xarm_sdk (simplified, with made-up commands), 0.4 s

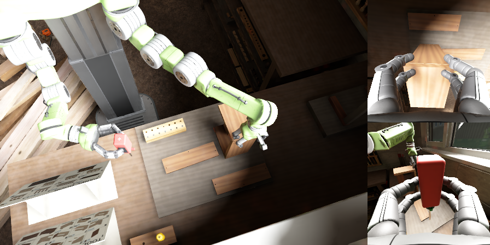R 520 53 1231, 45 88 -16, 89 -46 0, 35, tips 18 -23 145, 18 28 146, -18 28 146, -18 -23 144. L 609 527 1117, 0 1 -100, 1 -100 -1, 60, tips 19 38 146, 18 -38 147, -18 -37 145, -18 36 144. Base. Camera 901 188 2208, -37 10 -92, 30 95 -2
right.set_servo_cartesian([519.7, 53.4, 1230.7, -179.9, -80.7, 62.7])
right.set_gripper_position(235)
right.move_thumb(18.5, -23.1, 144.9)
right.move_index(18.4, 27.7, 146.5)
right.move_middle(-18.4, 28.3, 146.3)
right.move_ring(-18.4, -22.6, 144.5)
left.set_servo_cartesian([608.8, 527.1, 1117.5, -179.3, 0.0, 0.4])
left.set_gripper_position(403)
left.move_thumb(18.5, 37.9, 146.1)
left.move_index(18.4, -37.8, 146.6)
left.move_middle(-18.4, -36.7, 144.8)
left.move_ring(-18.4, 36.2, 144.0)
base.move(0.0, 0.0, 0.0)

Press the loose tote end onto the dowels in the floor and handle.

right.set_servo_cartesian([522.0, 55.4, 1230.6, -179.4, -80.5, 62.2])
right.set_gripper_position(137)
right.move_thumb(18.5, 14.6, 123.6)
right.move_index(16.4, -26.3, 113.5)
right.move_middle(-20.4, -25.8, 114.3)
right.move_ring(-20.4, 26.4, 109.5)
left.set_servo_cartesian([609.3, 527.4, 1086.1, -179.9, 0.0, 0.4])
left.set_gripper_position(406)
left.move_thumb(18.5, 38.1, 146.1)
left.move_index(18.4, -38.1, 146.6)
left.move_middle(-18.4, -40.7, 147.8)
left.move_ring(-18.4, 42.3, 148.8)
base.move(0.1, 0.1, 0.0)
